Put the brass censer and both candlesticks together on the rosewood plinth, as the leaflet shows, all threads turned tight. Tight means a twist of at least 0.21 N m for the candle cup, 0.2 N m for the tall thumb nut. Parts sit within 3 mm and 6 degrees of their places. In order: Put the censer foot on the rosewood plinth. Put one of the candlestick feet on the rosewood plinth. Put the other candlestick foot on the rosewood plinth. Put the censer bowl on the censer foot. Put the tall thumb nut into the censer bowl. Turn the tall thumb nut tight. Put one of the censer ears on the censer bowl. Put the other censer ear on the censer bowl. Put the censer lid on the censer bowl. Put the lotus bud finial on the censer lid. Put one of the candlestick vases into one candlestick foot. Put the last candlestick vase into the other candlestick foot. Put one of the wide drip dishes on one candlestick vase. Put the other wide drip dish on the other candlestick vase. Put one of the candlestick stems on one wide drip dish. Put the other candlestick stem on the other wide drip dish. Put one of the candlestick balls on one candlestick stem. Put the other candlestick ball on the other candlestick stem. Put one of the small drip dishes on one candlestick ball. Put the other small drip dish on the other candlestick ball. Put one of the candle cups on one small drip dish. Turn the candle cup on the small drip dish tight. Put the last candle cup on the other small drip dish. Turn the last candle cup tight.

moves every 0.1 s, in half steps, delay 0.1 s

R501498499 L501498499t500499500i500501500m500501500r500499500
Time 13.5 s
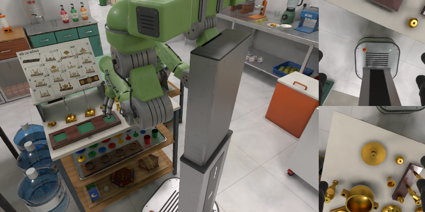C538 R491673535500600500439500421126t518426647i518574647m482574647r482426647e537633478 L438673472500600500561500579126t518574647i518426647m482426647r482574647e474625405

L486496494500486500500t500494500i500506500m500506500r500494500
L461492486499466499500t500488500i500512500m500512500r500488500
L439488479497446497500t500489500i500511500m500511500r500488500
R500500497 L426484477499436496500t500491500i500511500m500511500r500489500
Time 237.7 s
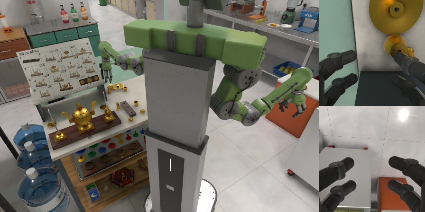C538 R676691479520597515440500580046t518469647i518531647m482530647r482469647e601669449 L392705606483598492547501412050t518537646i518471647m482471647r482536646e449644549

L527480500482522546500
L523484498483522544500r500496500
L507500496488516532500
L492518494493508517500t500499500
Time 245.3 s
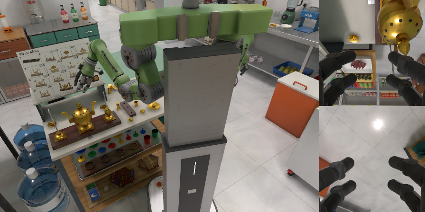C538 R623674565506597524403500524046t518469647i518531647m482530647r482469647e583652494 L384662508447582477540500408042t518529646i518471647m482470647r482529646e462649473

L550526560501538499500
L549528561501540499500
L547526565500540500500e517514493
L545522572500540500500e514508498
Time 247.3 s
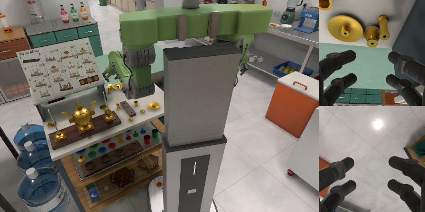C538 R623674565506597524403500524046t518469647i518531647m482530647r482469647e583652494 L404694589467582546419500441042t518529646i518471647m482470647r482529646e459657491

L473550527501506501500
L480538520
L490520509
hold
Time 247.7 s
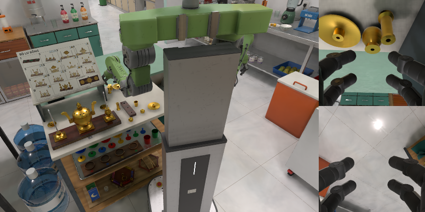C538 R623674565506597524403500524046t518469647i518531647m482530647r482469647e583652494 L400703595469582548416500445042t518529646i518471647m482470647r482529646e455657496

hold
hold
hold
L499500499
L497506503
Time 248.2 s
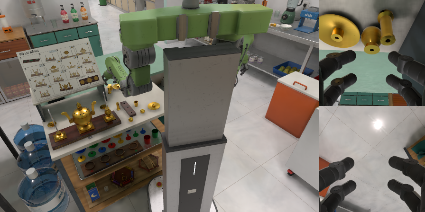C538 R623674565506597524403500524046t518469647i518531647m482530647r482469647e583652494 L399703595468582548416500445042t518529646i518471647m482470647r482529646e455657496

L492516509
L489524512
L489528515
L491526514
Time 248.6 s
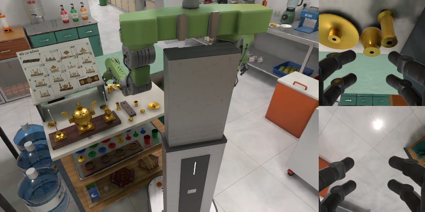C538 R623674565506597524403500524046t518469647i518531647m482530647r482469647e583652494 L398707597468582548416500445042t518529646i518471647m482470647r482529646e454656498

L492522512
L492516509
L494512505
L497506503
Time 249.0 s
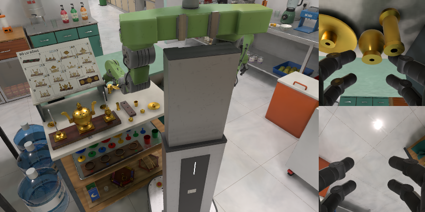C538 R623674565506597524403500524046t518469647i518531647m482530647r482469647e583652494 L396712599468582548416500445042t518529646i518471647m482470647r482529646e452655501

hold
hold
Lt500498500i500503500m500503500r500498500
Lt500492500i500508500m500509500r500492500
Lt500489500i500512500m500512500r500488500
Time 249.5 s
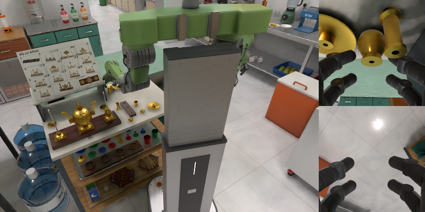C538 R623674565506597524403500524046t518469647i518531647m482530647r482469647e583652494 L396713600468582548416500445042t518528646i518471647m482471647r482529646e451655502

Lt500489500i500512500m500512500r500488500
Lt500490500i500511500m500511500r500489500
Lt500495498i500509497m500508497r500493497
Lt500486493i500522489m500518490r500482491
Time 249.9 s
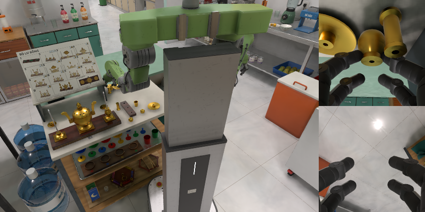C538 R623674565506597524403500524046t518469647i518531647m482530647r482469647e583652494 L396713600468582548416500445022t518518647i518480648m482484647r482516647e452655502

Lt500478488i500534480m500527483r500474484
Lt500477488m500522487
Lt500474488i500534482m500521489r500479489
Lt500475488r500480489
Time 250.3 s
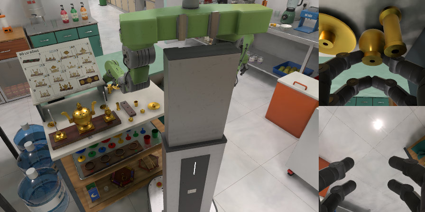C538 R623674565506597524403500524046t518469647i518531647m482530647r482469647e583652494 L396713600468582548416500445018t518517646i518483646m482495641r482505641e451655502

hold
hold
L500496500
L500490500
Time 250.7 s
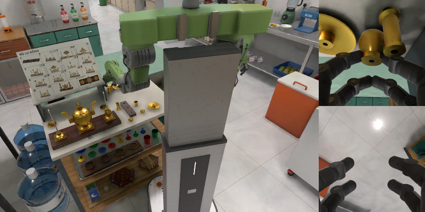C538 R623674565506597524403500524046t518469647i518531647m482530647r482469647e583652494 L396712600468582548416500445018t518517646i518482646m482495642r482506642e451655502

L499478499
L499466499
L501458499t500477489i500536480
L504454499
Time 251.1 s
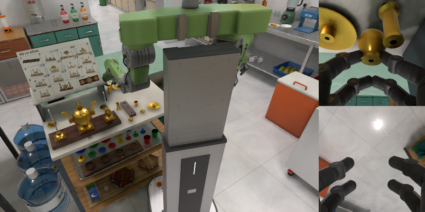C538 R623674565506597524403500524046t518469647i518531647m482530647r482469647e583652494 L395709600468582548416500445018t518516645i518482646m482495642r482506642e452654502

L504468499
hold
hold
hold
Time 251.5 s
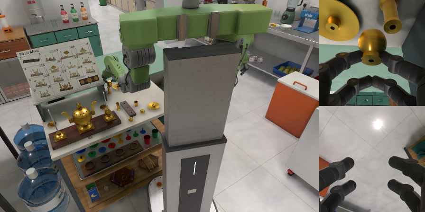C538 R623674565506597524403500524046t518469647i518531647m482530647r482469647e583652494 L396704600468582548416500445018t518516646i518482646m482495642r482506642e452654502

hold
hold
hold
L500496494
hold
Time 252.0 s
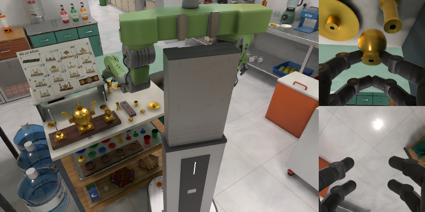C538 R623674565506597524403500524046t518469647i518531647m482530647r482469647e583652494 L396704600468582548416500445018t518516646i518482646m482495642r482506642e452654502

L500496497
hold
hold
L517478501
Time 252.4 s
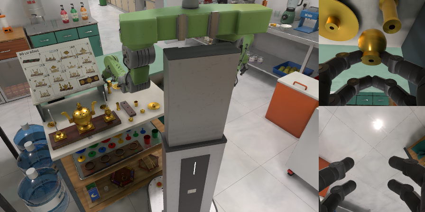C538 R623674565506597524403500524046t518469647i518531647m482530647r482469647e583652494 L396704600468582548416500445018t518516646i518482646m482495642r482506642e452654502

L533456500
L547432493
L552422478
L550414460
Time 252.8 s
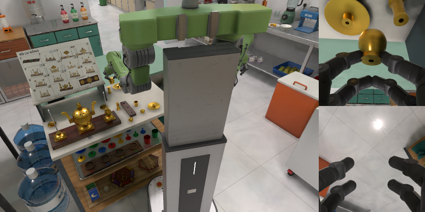C538 R623674565506597524403500524046t518469647i518531647m482530647r482469647e583652494 L403695600468582548417500445018t518516646i518482646m482495642r482506642e454654500

Re501502501 L541416444e522496462
L531420430
L523424423
L515430417
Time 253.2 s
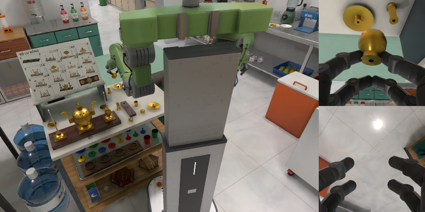C538 R623674565506597524403500524046t518469647i518531647m482530647r482469647e583652494 L411678588468582548416500445018t518516646i518482646m482495642r482506642e460654493

L508430418
L503440425
L502448436
L503460452
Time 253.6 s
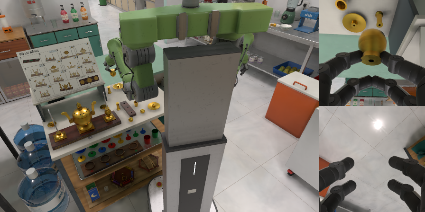C538 R623674565506597524403500524046t518469647i518531647m482530647r482469647e583652494 L413665573468582548416500445018t518516646i518482646m482495642r482506642e462653484

L505468466
L504482480
hold
hold
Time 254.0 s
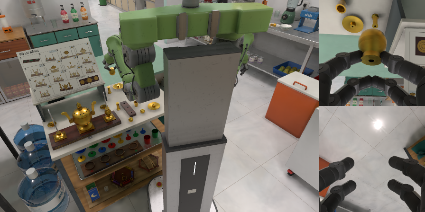C538 R623674565506597524403500524046t518469647i518531647m482530647r482469647e583652494 L414660567468582548416500445018t518516646i518482646m482495642r482506642e463652480

hold
hold
hold
B499501500
B496505500
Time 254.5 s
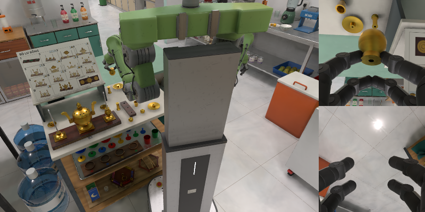C538 R623674565506597524403500524046t518469647i518531647m482530647r482469647e583652494 L414660567468582548416500445018t518516646i518482646m482495642r482506642e463652480

L499496496 B493510500
B489517500
B484522501
B480528501
